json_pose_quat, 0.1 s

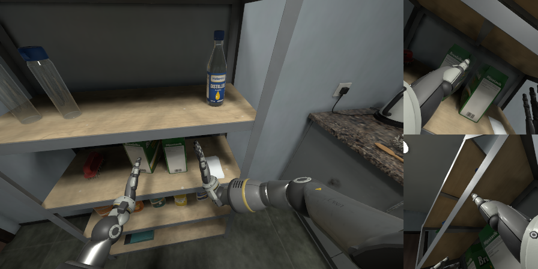R 501 -12 1000, 7 91 40, 56 -37 74, 24, tips 46 87 63, 22 118 85, 4 129 85, -15 122 82, -33 102 73. L 513 112 960, 52 -83 -18, -85 -49 -20, 24, tips 47 -87 63, 22 -118 85, 3 -129 85, -15 -122 82, -33 -101 74. Camera 152 -14 1413, 77 -12 -62, -16 -99 0
{"right": {"position": [0.501, -0.012, 1.000], "rotation": [0.230, -0.190, -0.514, -0.804], "gripper": 0.024, "thumb": [0.046, 0.087, 0.063], "index": [0.022, 0.118, 0.085], "middle": [0.004, 0.129, 0.085], "ring": [-0.015, 0.122, 0.082], "little": [-0.033, 0.102, 0.073]}, "left": {"position": [0.513, 0.112, 0.960], "rotation": [0.252, 0.629, -0.438, 0.591], "gripper": 0.024, "thumb": [0.047, -0.087, 0.063], "index": [0.022, -0.118, 0.085], "middle": [0.003, -0.129, 0.085], "ring": [-0.015, -0.122, 0.082], "little": [-0.033, -0.101, 0.074]}}

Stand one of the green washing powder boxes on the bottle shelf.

{"right": {"position": [0.527, -0.011, 0.990], "rotation": [0.248, -0.234, -0.522, -0.782], "index": [0.022, 0.121, 0.081], "ring": [-0.015, 0.121, 0.082], "little": [-0.033, 0.104, 0.071]}, "left": {"position": [0.520, 0.105, 0.955], "rotation": [0.248, 0.623, -0.434, 0.602], "index": [0.022, -0.121, 0.081], "little": [-0.033, -0.103, 0.072]}}
